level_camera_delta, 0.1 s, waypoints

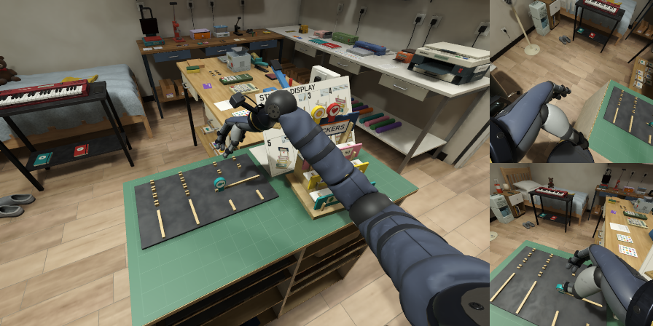R -63 390 504, -45 87 -21, -43 0 90, 24, tips 15 27 125, 24 66 125, 7 66 125, -10 41 66, -21 40 59. L -423 211 109, 47 78 43, 88 -36 -31, 96, tips 15 12 123, 21 -106 124, 4 -106 125, -13 -107 122, -28 -104 102. Base. Head -20 41. Camera 572, 0 66 75, 100 0 0

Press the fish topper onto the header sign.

R485544496501500498500t500500500m499501500r500500500l500500500 L501500500 B500500501 E502500
